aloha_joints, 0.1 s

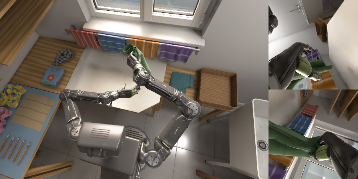R joints 110 28 -78 101 57 -60 -17, 574 -10 1186, 89 -16 -42, 18 98 1, 1, tips 14 36 126, 19 51 126, 5 52 126, -12 46 120, -28 53 109. L joints 72 48 -77 136 27 -46 -18, 451 21 971, 91 -15 -39, 16 99 0, 91, tips 15 6 124, 21 -99 126, 4 -99 125, -12 -100 122, -28 -99 105. Torso joints 331. Base. Camera 80 -161 1887, 36 16 -92, 24 -97 -7
[1.259, 0.830, -1.344, 2.377, 0.467, -0.799, -0.306, 0.94, 0.015, 0.006, 0.124, 0.021, -0.099, 0.126, 0.004, -0.099, 0.125, -0.012, -0.100, 0.122, -0.028, -0.099, 0.105, 1.913, 0.492, -1.359, 1.769, 0.986, -1.047, -0.305, 0.01, 0.014, 0.036, 0.126, 0.019, 0.051, 0.126, 0.005, 0.052, 0.126, -0.012, 0.046, 0.120, -0.028, 0.053, 0.109, 0.331, 0.000, 0.000, 0.000]

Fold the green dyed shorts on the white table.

[1.230, 0.751, -1.355, 2.320, 0.353, -0.851, -0.259, 0.94, 0.015, 0.006, 0.124, 0.021, -0.099, 0.126, 0.004, -0.099, 0.125, -0.013, -0.100, 0.121, -0.028, -0.099, 0.105, 1.913, 0.492, -1.359, 1.772, 0.984, -1.047, -0.302, 0.00, 0.018, 0.064, 0.115, 0.019, 0.036, 0.119, 0.005, 0.045, 0.123, -0.013, 0.046, 0.120, -0.027, 0.053, 0.109, 0.331, 0.000, 0.000, 0.000]
